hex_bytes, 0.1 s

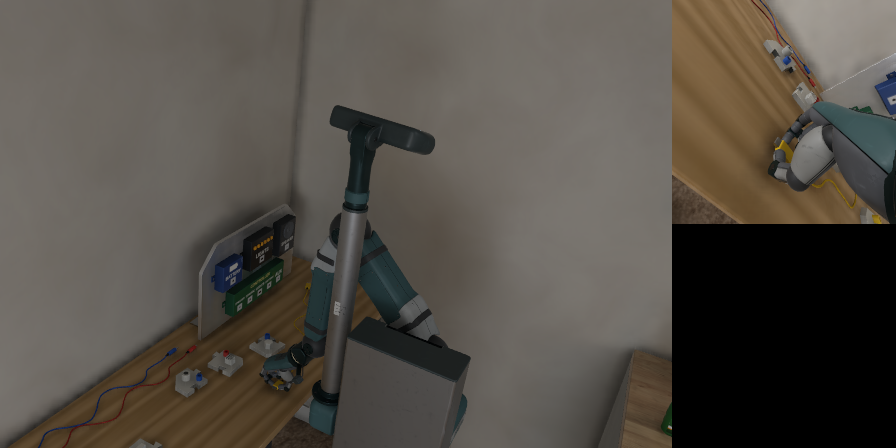R -41 1193 1420, 7 99 12, -90 1 44, 5, tips 19 33 107, 18 61 109, 7 45 63. Base. Camera 2020, 5 42 91, 99 -11 0

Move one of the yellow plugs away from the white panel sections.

807802823800800800FFF800800800800800800800800800800800800
